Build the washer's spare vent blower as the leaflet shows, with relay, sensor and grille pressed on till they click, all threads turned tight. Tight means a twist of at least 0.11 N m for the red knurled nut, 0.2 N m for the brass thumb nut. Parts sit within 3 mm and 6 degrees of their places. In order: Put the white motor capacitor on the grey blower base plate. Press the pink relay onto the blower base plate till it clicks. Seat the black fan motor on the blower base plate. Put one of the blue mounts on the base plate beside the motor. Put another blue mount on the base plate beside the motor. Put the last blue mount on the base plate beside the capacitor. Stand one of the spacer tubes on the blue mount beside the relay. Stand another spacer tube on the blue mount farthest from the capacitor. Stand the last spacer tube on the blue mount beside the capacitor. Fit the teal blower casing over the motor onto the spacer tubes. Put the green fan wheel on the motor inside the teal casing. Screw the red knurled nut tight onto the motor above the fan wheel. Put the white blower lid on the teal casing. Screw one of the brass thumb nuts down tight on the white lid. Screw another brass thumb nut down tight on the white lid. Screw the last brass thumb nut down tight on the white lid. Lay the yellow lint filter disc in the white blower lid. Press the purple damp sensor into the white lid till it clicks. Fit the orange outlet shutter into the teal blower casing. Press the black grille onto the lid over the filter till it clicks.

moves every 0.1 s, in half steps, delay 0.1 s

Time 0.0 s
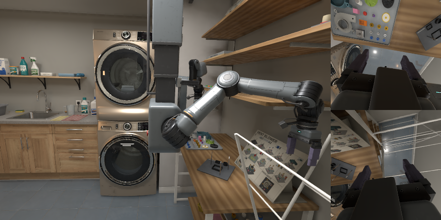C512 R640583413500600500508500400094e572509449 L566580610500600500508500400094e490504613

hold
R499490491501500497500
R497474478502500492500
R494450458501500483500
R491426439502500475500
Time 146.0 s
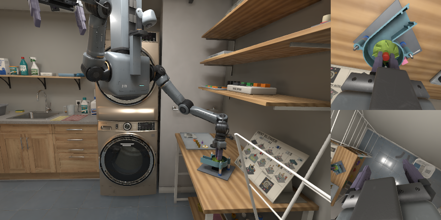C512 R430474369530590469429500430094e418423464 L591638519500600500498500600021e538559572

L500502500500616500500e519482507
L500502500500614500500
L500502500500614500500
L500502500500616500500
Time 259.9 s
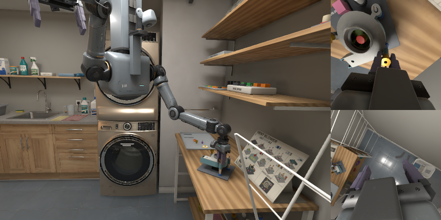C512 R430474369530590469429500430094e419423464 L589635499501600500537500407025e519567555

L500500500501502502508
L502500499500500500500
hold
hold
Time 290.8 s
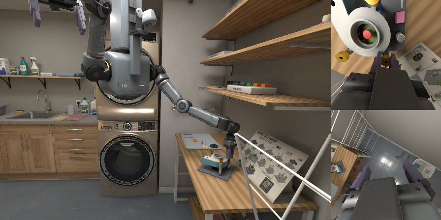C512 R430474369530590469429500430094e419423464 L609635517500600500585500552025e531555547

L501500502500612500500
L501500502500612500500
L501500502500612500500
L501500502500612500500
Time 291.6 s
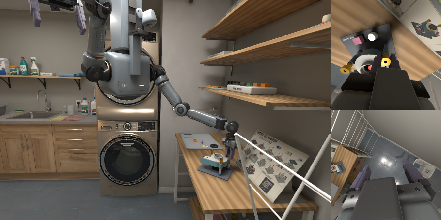C512 R430474369530590469429500430094e419423464 L609635517500600500540500408025e531561558

L503500501500612500500e529484519
L503500501500612500500
L503500501500612500500
L503500501500612500500
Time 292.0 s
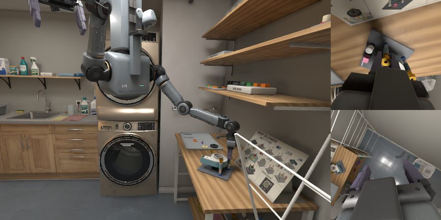C512 R430474369530590469429500430094e419423464 L609635517500600500458500409025e536558562

L503502501500612500500
L502502499500612500500
L502502499500612500500
L502502499500612500500
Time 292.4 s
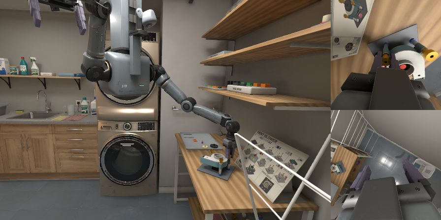C512 R430474369530590469429500430094e418423464 L609635518500600500404500471025e542552563

L502502499500612500500
L502502499500612500500
L502502499500612500500
L500502500500612500500
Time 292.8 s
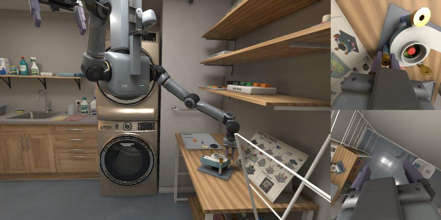C512 R430474369530590469429500430094e419423464 L609635518500600501415500552025e548545562

L500502500500612500500
L500502500500614500500
L500502500500612500500
L500502500500612500500
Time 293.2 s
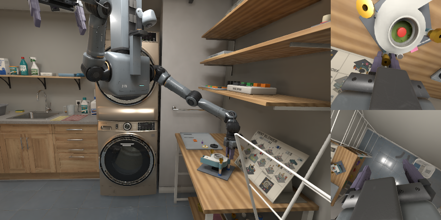C512 R430474369530590469429500430094e419423464 L609635517500600500484500599025e550540560

L500502500500612500500
L500502500500612500500
L500502500500612500500e499496496
L501502502500604500500e498502501
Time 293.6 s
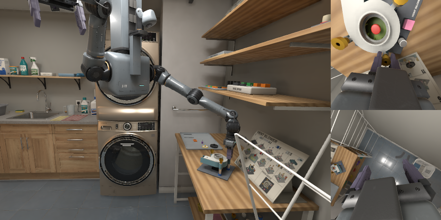C512 R430474369530590469429500430094e419423464 L609635517500600500563500578025e551537557

L501502502500564500500
L501502502500522500500
hold
hold
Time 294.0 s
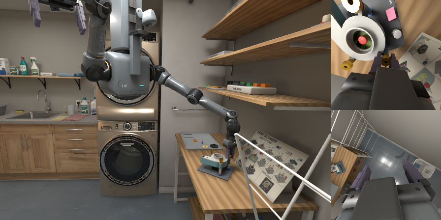C512 R430474369530590469429500430094e419423464 L609635517500600500593500537025e551537557

L500500500500500500500
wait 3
L501500502500498500510
L501502502500496500500
hold
L501502502500488500500
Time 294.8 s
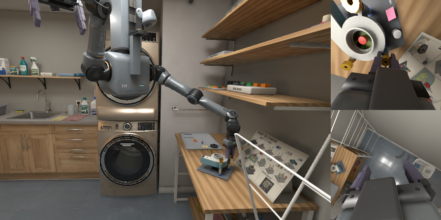C512 R430473369530590469429500430094e419423464 L609635517500600500593500538025e551537557

L501502502500448500500
L500500500500406500500
L500500500500388500500
L499500498500384500500
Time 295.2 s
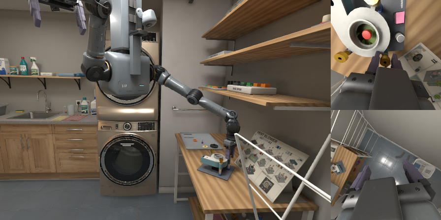C512 R430474369530590469429500430094e419423464 L609636518500600500572500570035e551538558

L500500500500384500500
L500500500500384500500
L500500500500384500500
L499500498500384500500e485528514
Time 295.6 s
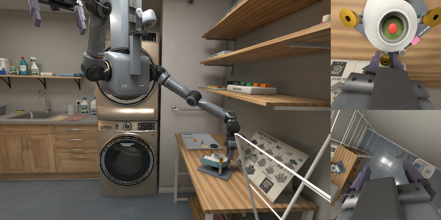C512 R430474369530590469429500430094e419423464 L609636517500600500493500600035e550541560

L500500500500384500500
L500502500500384500500
L502500499500386500500
L499500498500386500500
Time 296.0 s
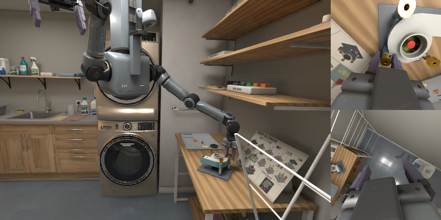C512 R430474369530590469429500430094e419423464 L609636517500600500418500558035e546547563

L500500500500384500500
L500502500500384500500e464538500
L500500500500384500500
L497500499500386500500
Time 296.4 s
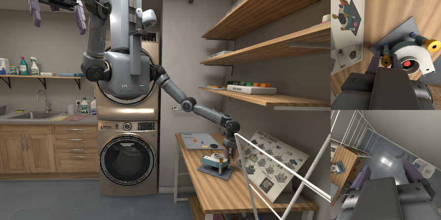C512 R430474369530590469429500430094e419423464 L610635517500600500403500474035e541554563

L500500500502386499500
L500500500502386499500
L500500500500386500500
L500500500500384500500
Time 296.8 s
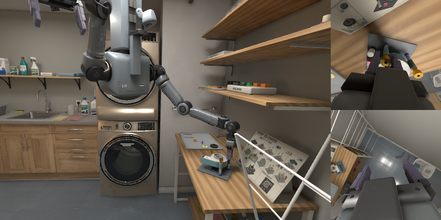C512 R430474369530590469429500430094e419423464 L609636517500600500458500409035e534559561

L500502500502384499500
L500500500502386499500
L502500499500386500500
L500500500500386500500
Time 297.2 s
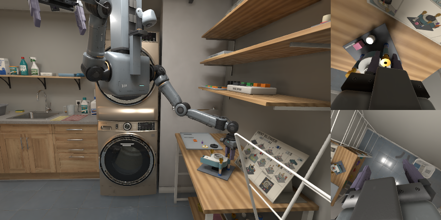C512 R430474369530590469429500430094e419423464 L609636517500600500543500410035e530561557

L500500500502386499500
L500500500502386499500
L500500500500384500500
L500500500500384500500e510474472
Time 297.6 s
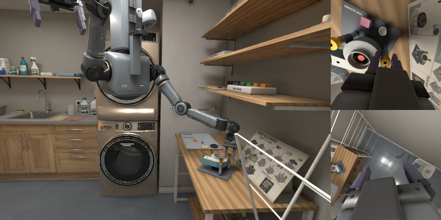C512 R430474369530590469429500430094e419423464 L609636518500600500597500476035e530558551

L500500500502386499500
L499500498502386499500
L501500497500386500500
L501500497500386500500e522464483
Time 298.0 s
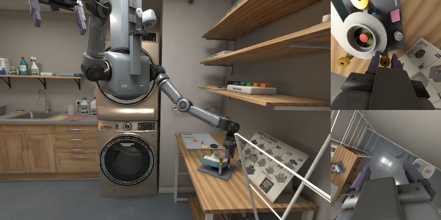C512 R430474369530590469429500430094e419423464 L609636518500600500581500559035e533551544

L499500496501384502500
L500500500500392500500
L502500499500434500500
L500500500500478500500
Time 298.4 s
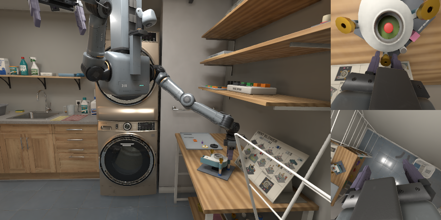C512 R430474369530590469429500430094e419423464 L609636517500600499508501600035e538543541

hold
hold
hold
hold
L500500500500500500465
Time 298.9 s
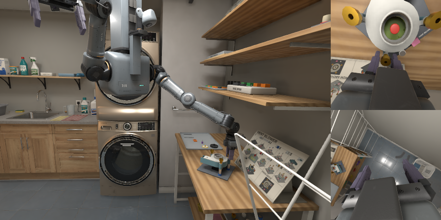C512 R430474369530590469429500430094e419423464 L609636517500600499499501600035e538543541

hold
L500500500500502500500
L500500500500512500500
L500500500500550500500e491516504
L500500500500588500500
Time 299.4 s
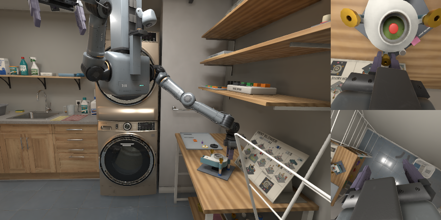C512 R430474369530590469429500430094e419423464 L609636517500600499507501600025e538543541

L500500500500606500500
L500500500500604500500e481532515
L501500502502580499500
L501500502500552500500
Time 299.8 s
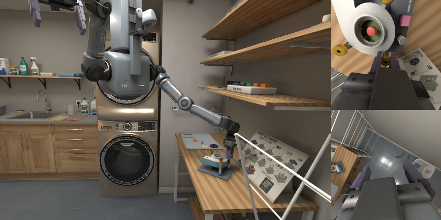C512 R430474369530590469429500430094e419423464 L609636517500600499573501568025e535549543

L501500502500538500500
L501500502500536500500
L500500500500496500500
hold
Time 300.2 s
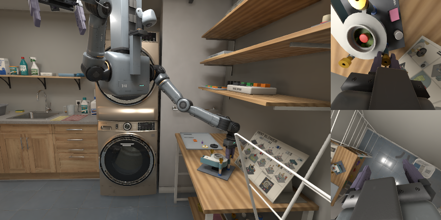C512 R430473369530590469429500430094e419423464 L609636517500600500589500546025e533552545

hold
hold
hold
L500500500500542500500
L500500500500586500500
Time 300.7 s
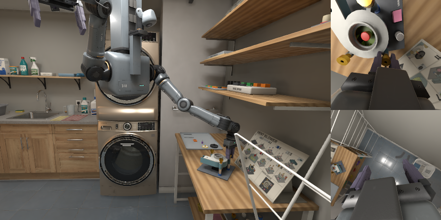C512 R430474369530590469429500430094e419423464 L609636517500600500586501550025e533551545

L501500502500602500500
L501500502500602500500
L501500502500602500500
L501500502500602500500
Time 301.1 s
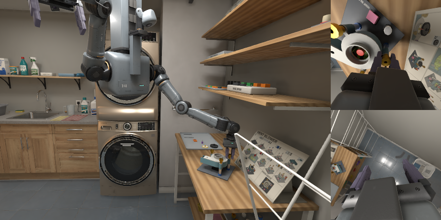C512 R430474369530590469429500430094e419423464 L609636517499600500595501468025e531557551

L503500501500602500500
L503500501500602500500
L503500501500602500500
L502500499500496500500
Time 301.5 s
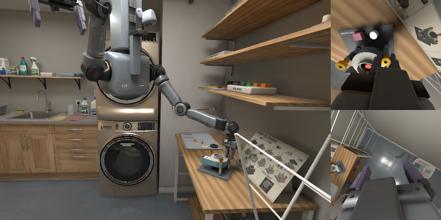C512 R430474369530590469429500430094e419423464 L609636517499600500554501416025e530560555

hold
hold
hold
hold
L499500498500530500500
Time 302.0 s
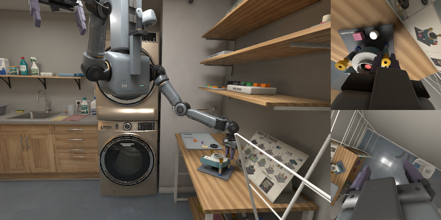C512 R430474369530590469429500430094e419423464 L609636517500600500563500422025e530560555

L499500498500562500500
L500500500500574500500
L502500499500576500500
L502500499500576500500
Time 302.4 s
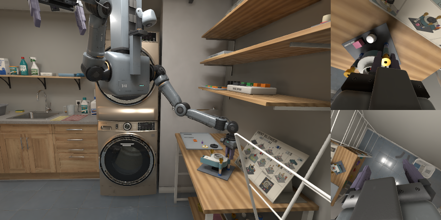C512 R430474369530590469429500430094e419423464 L609636517500600500531500405025e530561557

L502500499500572500500
L502500499500546500500
L501498497500520500500
hold
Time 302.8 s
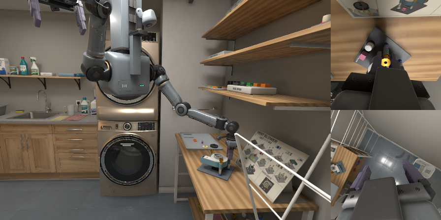C512 R430474369530590469429500430094e419423464 L609636517500600500486500401025e531561559

hold
L499498498500502500510
L499498498500502500508
hold
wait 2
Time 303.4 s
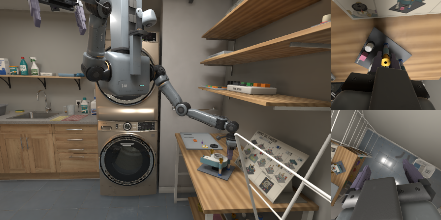C512 R430474369530590469429500430094e419423464 L609636517500600500484500401027e531561559

L501502502
L501490502
L501468502
L498450508
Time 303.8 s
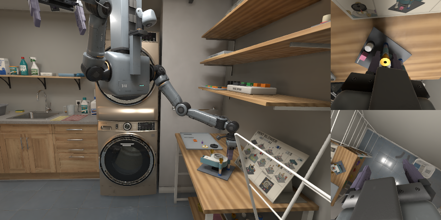C512 R430474369530590469429500430094e419423464 L609635517500600500483500401033e531561559

L495440522500498500500
L489458553501496502500
L483496590501494502500
L479524617500492500500
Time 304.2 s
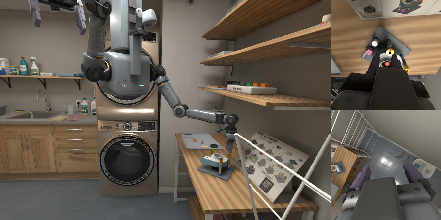C512 R430473369530590469429500430094e419423464 L608624523500600500485500401033e527565563

L477532625500492500500
L477532622500492500500
L479532624500490500500
L477532625500490500500
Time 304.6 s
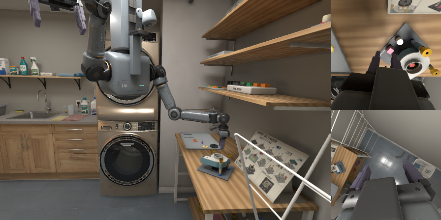C512 R430473369530590469429500430094e419423464 L603629549500600500491500400033e516573574

L477532625502492499500
L477532622503492501500
L477532622501490502500
L479532624500490500500
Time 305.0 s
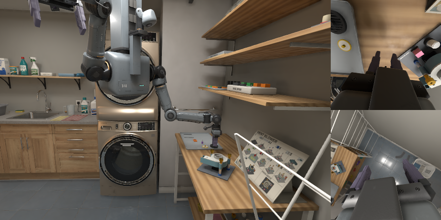C512 R430474369530590469429500430094e419423464 L598637577500600500497500400033e509577583

L477532625500492500500
L478530620502494499500
L480528611502494499500
L483528588
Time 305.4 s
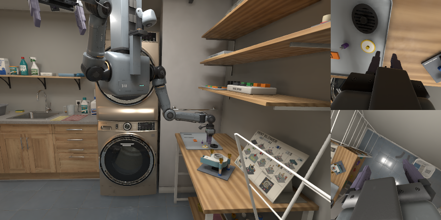C512 R430474369530590469429500430094e419423464 L594643604500600500504500400033e505578590

L491530552
L495524522
L498512508
hold
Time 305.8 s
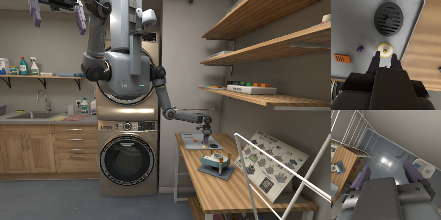C512 R430474369530590469429500430094e419423464 L591649617500600500505500400033e506577594

hold
hold
L499500498500500500488
hold
hold
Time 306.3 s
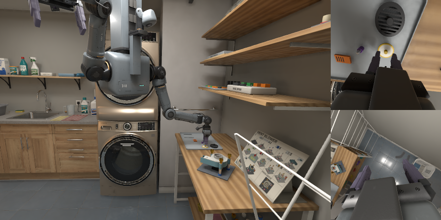C512 R430474369530590469429500430094e419423464 L591650617500600500505500400033e506577595

hold
hold
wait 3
L502514499500498500500
L502530499498496501500
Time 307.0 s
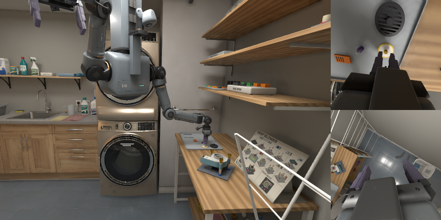C512 R430474369530590469429500430094e419423464 L591650617500600500506500400021e506577595

L500534500
L501528502
L501516502
hold
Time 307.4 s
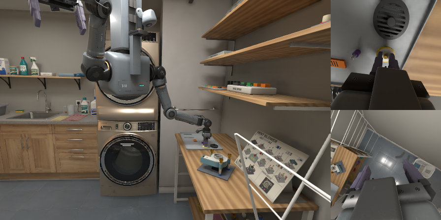C512 R430474369530590469429500430094e419423464 L591657617499600500507500400021e508576596

hold
L499500498500500500479
hold
hold
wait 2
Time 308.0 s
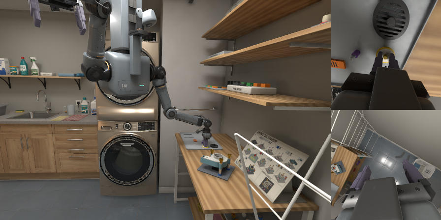C512 R430474369530590469429500430094e419423464 L591657617500600500507500400017e508576596

hold
L500496500
L500480500
L501462494
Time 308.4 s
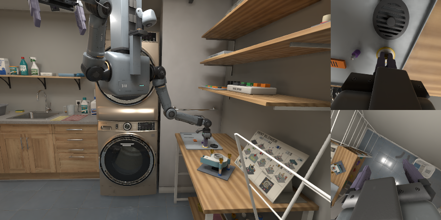C512 R430474369530590469429500430094e419423464 L591656617500600500507500400010e508576596

L501452468
L502452437
L500456405
L500458387
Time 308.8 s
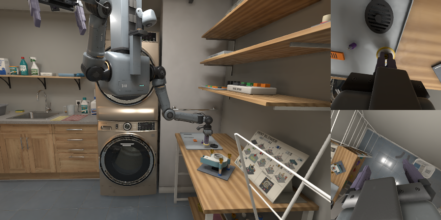C512 R430474369530590469429500430094e419423464 L591646607500600500507500400010e505578591

L500460380
L500462380
L500462380
L500460380500498500500
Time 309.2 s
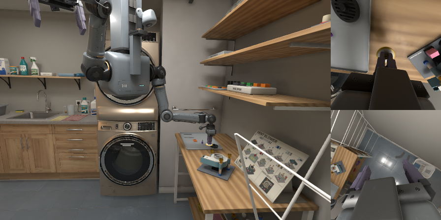C512 R430474369530590469429500430094e419423464 L591637581500600500507500400010e501579584

L500460380
L500462380
L500460380
L500460380
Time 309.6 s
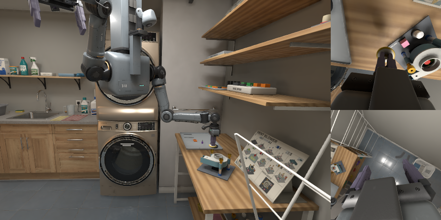C512 R430474369530590469429500430094e419423464 L591628555500600500508500400010e503579578

L500462380
L501466382
L501492392
L498520410
